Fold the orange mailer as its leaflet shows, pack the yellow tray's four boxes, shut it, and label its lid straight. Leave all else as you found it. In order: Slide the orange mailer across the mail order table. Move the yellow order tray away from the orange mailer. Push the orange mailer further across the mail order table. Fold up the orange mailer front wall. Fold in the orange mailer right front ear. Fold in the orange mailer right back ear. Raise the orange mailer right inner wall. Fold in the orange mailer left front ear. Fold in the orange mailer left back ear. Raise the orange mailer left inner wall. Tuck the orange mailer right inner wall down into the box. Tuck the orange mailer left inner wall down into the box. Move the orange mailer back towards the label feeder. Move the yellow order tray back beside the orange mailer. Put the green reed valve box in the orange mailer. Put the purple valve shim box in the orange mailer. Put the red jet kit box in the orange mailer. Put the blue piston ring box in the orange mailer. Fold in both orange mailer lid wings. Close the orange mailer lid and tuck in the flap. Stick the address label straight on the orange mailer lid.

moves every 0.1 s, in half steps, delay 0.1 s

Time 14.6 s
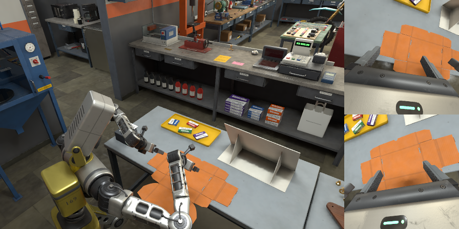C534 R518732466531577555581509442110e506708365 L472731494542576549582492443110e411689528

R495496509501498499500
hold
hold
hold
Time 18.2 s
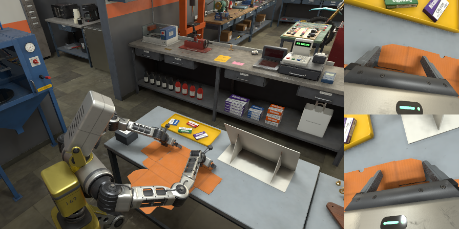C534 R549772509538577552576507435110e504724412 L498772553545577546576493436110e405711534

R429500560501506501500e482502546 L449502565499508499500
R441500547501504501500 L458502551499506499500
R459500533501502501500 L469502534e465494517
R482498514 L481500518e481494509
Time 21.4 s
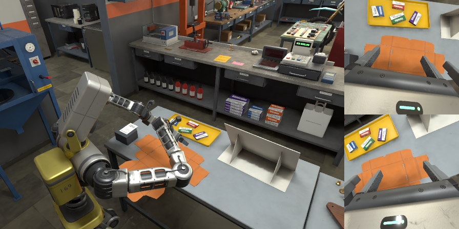C534 R508716499546579541568500426110e508690410 L476716534545579541568500426110e386668543

R500494500
hold
hold
hold
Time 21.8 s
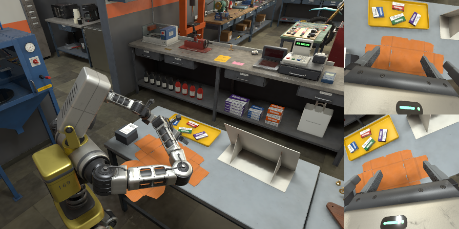C534 R508715499546579541568500426110e508687410 L476715534545579541567500426110e387665543

hold
B499500502
B499500506
B498500512
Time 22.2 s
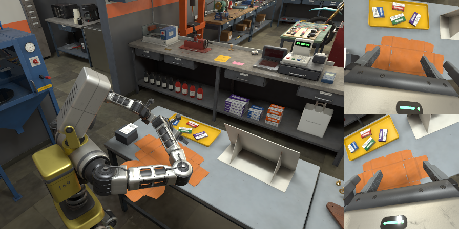C534 R508714499545579542568500427110e508687410 L475715534545579541568500426110e386665543

B497500519
B496500526
R499500501 L499498501 B495500533
B495500539
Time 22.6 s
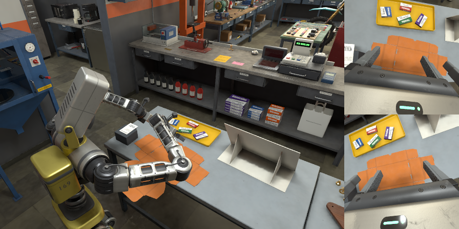C534 R501714505543579544573500431110e508687416 L467714538542579544572500431110e379665542

R499500501 L499500501 B494500545
B493499550
L499500499 B492499555
B491500560
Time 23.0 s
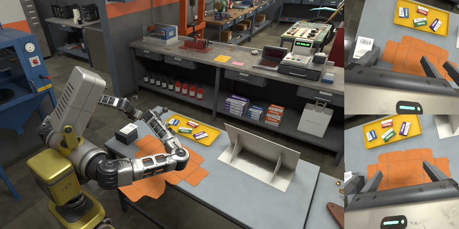C534 R486714519536579550582500442110e506687430 L448714547536579550582500442110e361665538

R499498501 B491500564
L497500500 B491499568
B490499572
L500500500 B489499575
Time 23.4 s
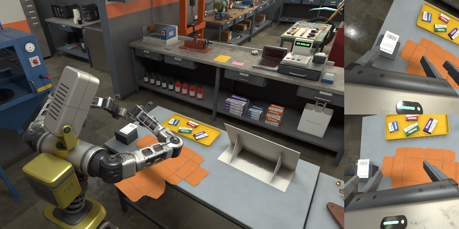C534 R466714532527579555590500457110e499687450 L423714552526579555590500457110e336665527

R499500499 B489499578
B489499580
B488499582
B488500583
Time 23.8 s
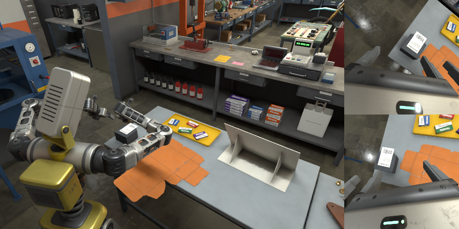C534 R430714544511579561599500483110e487687471 L383714552511579560599500483110e310665507

R499498499 B488500583
B488499583
B488499582
L500498500 B489499581
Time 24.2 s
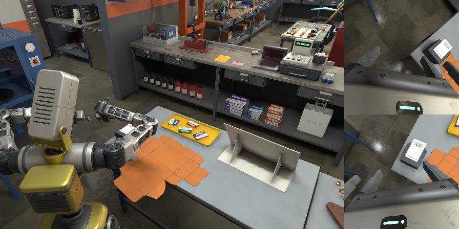C534 R395714546495579561600500509110e468687490 L347715542495579561600500509110e288665480

R500500500 B489499580
B489499578
B489499575
B490499571
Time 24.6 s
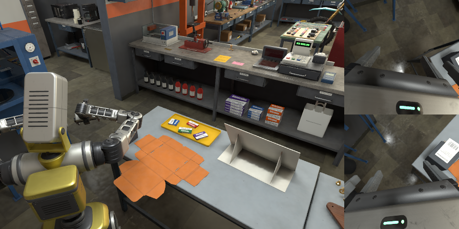C534 R362714540480579558594500533110e446687504 L317714524480579558594500533110e274665449

B491499567
B491500564
B492500560
L501500499 B492500554
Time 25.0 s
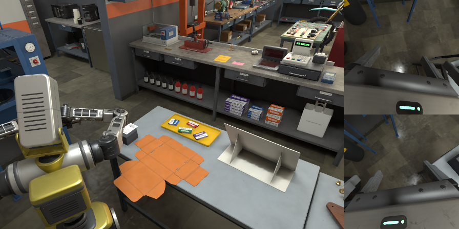C534 R339714530470579554587500550110e425687511 L297714507470579553587500549110e268665421

R501500501 L501500501 B493499549
B494499543
L501500501 B495500537
B495500531
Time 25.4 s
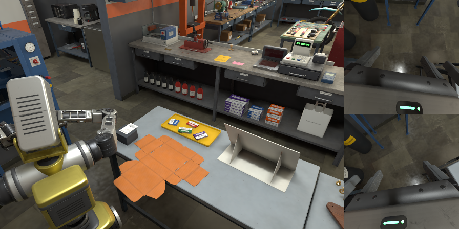C534 R319714518461579548577500563110e409687513 L282714487461579548577500563110e268665400

R501500501 B496500526
L501500501 B497500519
B499500512
hold
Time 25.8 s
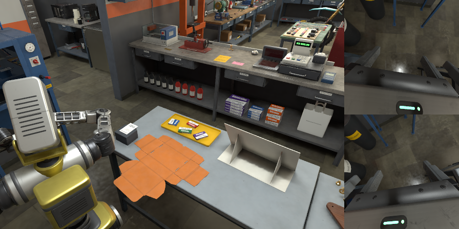C534 R312714511458579545573500569110e401687513 L277714478458579545573500569110e269665389

R501500501 B504500501
L501500501 B513500500
B525500500
B536500500
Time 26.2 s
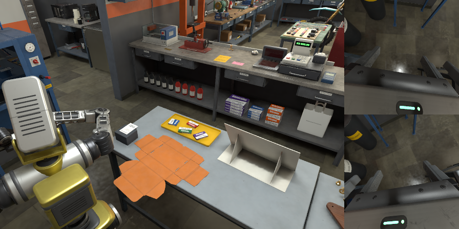C534 R309714513457579545572500569110e399687515 L275714480458579545572500569110e268665390

B545500500
B552500500
B558500500
B562500501
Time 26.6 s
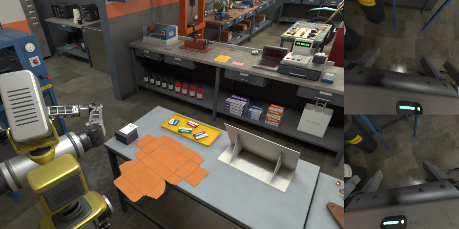C534 R295714529458579545572500569110e386687528 L260714496458579544572500569110e255665404

B564500501
B565500500
B563500500
B559500500
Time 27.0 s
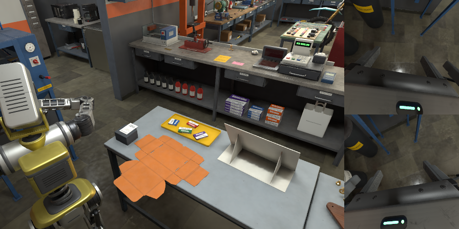C534 R275714549458579545572500569110e366687549 L240714517458579544572500569110e236665424

B554500500
B547500500
B538500500
B528500500
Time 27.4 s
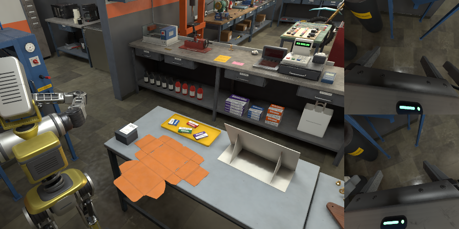C534 R260714565458579544572500569110e349687567 L226715532458579544572500569110e219665442

B517500500
hold
hold
hold
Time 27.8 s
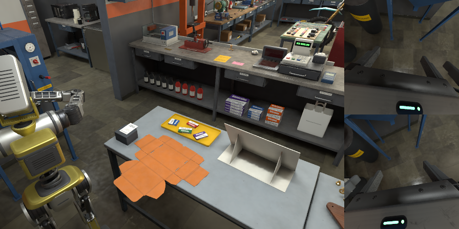C534 R255714571458579544572500569110e343687573 L220715538458579544572500569110e213665448

hold
hold
hold
hold
R499498501509500508500
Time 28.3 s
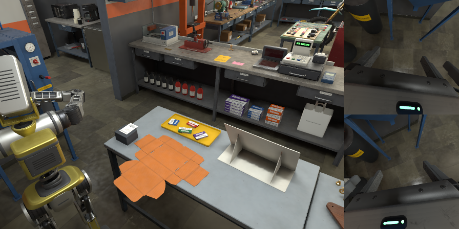C534 R255714570458579545572500569110e344687572 L220714537458579544572500569110e213665448

R497496503516500518500
R497496503518500519500
R497496503518500516500
R497496503512500511500
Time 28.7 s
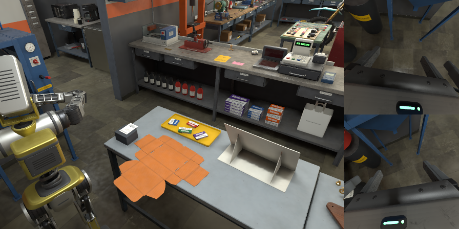C534 R255714571450570552572500569110e346689573 L220714537458579544572500569110e213665448

hold
hold
hold
B501500498
B505500494
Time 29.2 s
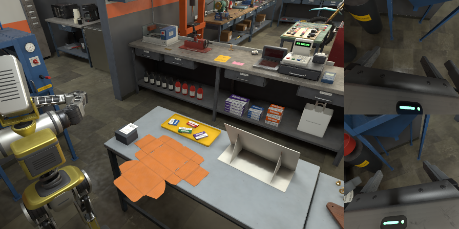C534 R254713571447564555572500569110e347689573 L220714537458579544572500569110e213665448

B512500487
R499502501 B519500480
L500502503 B525499473
B530499466
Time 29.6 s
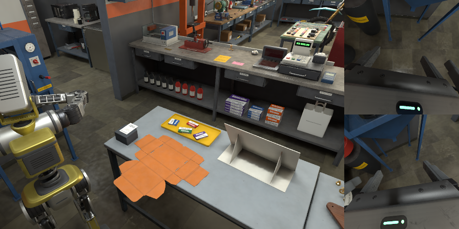C534 R255713577449564557575500566110e348689576 L220714545459579546575500567110e210665456

R501502501500502500500 B536499460
L500500503 B541498455
B546498449
R503500503 B551497444
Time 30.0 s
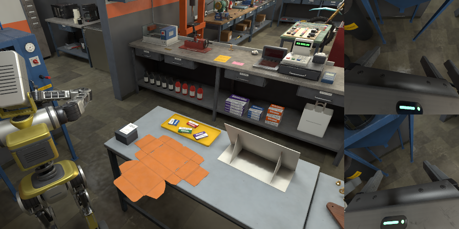C534 R261713597457564563583500556110e352690585 L222714570465579550582500557110e201665482

B555497439
B559496435
L501502501 B562496431
B565496427
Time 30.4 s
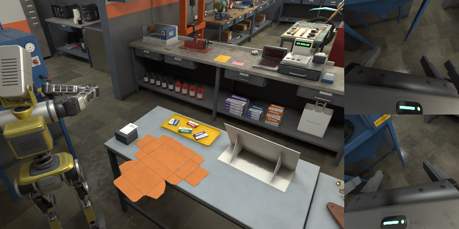C534 R274713627469564570592500540110e362690598 L231714607475579556591500541110e194665525

B567495425
B569495423
B571495422
B572495420
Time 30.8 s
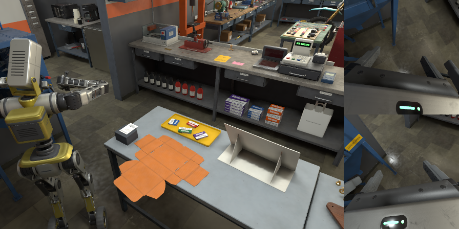C534 R297713660486564575598500518110e376689611 L250714650489579560598500519110e196665579

B572495420
B571495421
B570494422
B569495423
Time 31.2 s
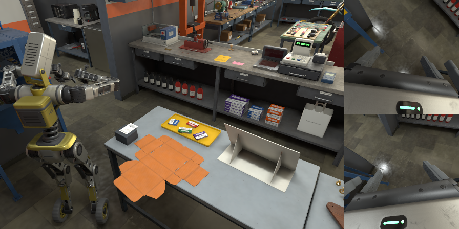C534 R329713688505564576600500493110e394689621 L282715690504579561600500494110e211665635

B567495425
B565496428
B562496431
B559496435
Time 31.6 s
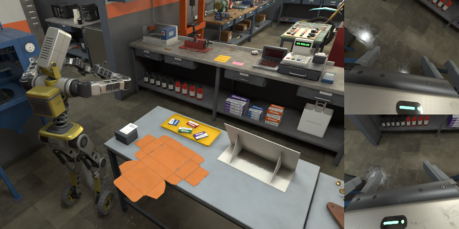C534 R366713707522564573596500471110e413689627 L320715719518579558596500472110e238665682

B555497439
B550498444
B545498449
L499498499 B541498455
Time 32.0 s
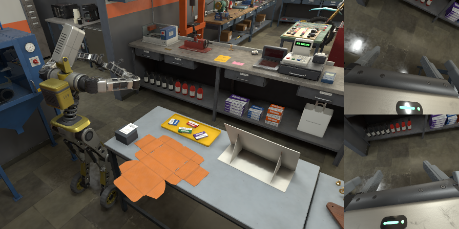C534 R398713715536565567588500453110e429690628 L355715737528579554589500454110e268665715

R500500500 B536499461
B530499467
L497498500 B523499474
B517500480
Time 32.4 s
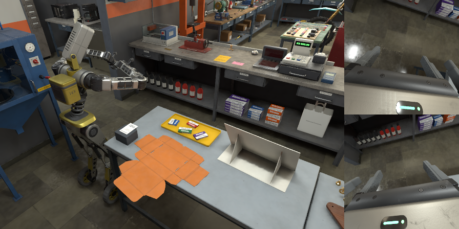C534 R418713717543565563582500443110e439690627 L378715743534579550583500444110e291665733

R497498500 B512500487
L497500500 B506500494
L497500500 B504500499
B509500500
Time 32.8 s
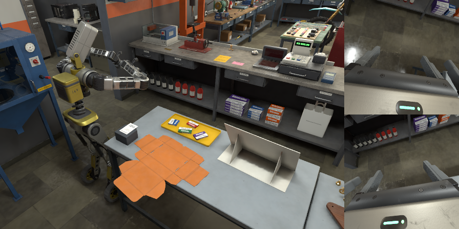C534 R427713718547565560579500439110e443690627 L389714746537579549580500440110e299665739

B518500500
B527500500
B536500500
B543500500
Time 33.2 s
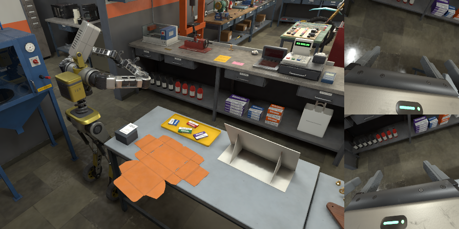C534 R430713722547564561579500439110e447690632 L391714750537579549580500440110e303665745

B549500500
B555500500
B560500500
B564500500
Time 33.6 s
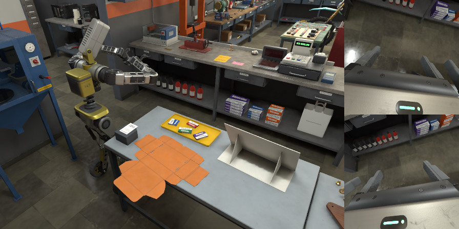C534 R444713740547564561579500439110e460690649 L405714768537579549580500440110e316665762

B566500500
B568500500
B569500500
B569500500
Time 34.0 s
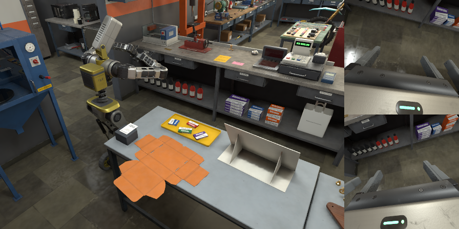C534 R459713760547564561579500439110e478690672 L421714788537579549580500440110e333665785

B567500500
B564500500
R499500499 B560500500
B555500500
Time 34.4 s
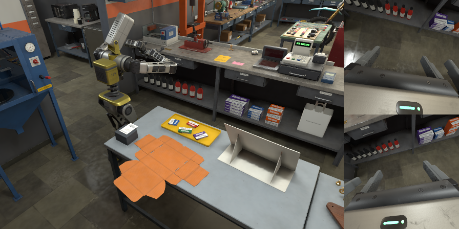C534 R480713787547565560579500439110e496690696 L441714815537579549580500440110e352665809

B550500500
B544500500
B536500500
B528500500
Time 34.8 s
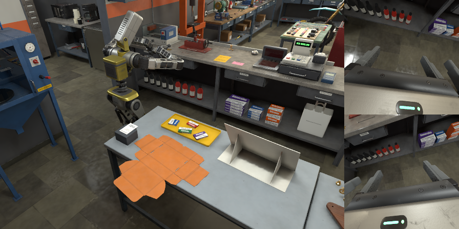C534 R494713805547565560579500439110e510690714 L455714833537579549580500440110e365665827

B521500500
B512500500
hold
hold
